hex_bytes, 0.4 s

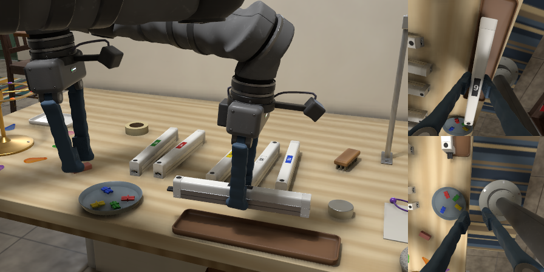R -200 284 656, 10 99 -1, -13 1 -99, 26. L 56 345 644, -8 100 2, -30 0 -95, 20. Camera 410, 0 35 94, 100 0 0

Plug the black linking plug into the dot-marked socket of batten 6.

8068FD7EA800800800C9C94287C8918057F887DFFB
